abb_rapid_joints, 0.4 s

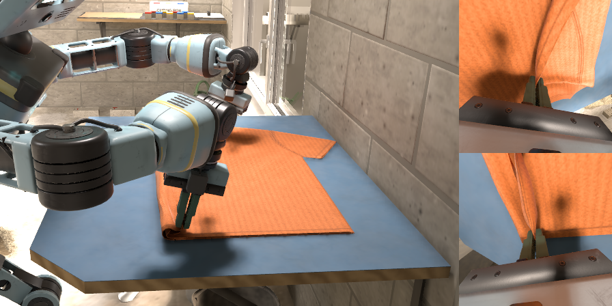R joints 132 47 -95 102 -74 96 -35, 486 -242 831, -24 0 -97, 97 0 -24, 4. L joints 133 29 -100 61 -79 106 -86, 608 285 842, -28 14 -95, -85 43 31, 3. Torso joints 275. Base. Camera 445 -1136 1302, 13 93 -35, 99 -13 3
T_ROB_R: MoveAbsJ [132.1,47.2,-95.5,101.9,-74.1,96.5,-35.2], vmax, fine, tool0;
T_ROB_R: g_MoveTo 4.2;
T_ROB_L: MoveAbsJ [133.1,29.4,-100.2,61.4,-79.2,105.9,-85.7], vmax, fine, tool0;
T_ROB_L: g_MoveTo 3.4;
Set_torso [274.9];
Set_base [0.0,0.0,0.0];

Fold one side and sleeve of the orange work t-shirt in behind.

T_ROB_R: MoveAbsJ [131.7,46.5,-95.5,100.2,-73.5,97.1,-36.0], vmax, fine, tool0;
T_ROB_R: g_MoveTo 3.0;
T_ROB_L: MoveAbsJ [132.4,26.4,-101.0,56.2,-80.2,107.1,-89.3], vmax, fine, tool0;
T_ROB_L: g_MoveTo 0.0;
Set_base [0.0,-0.1,0.0];
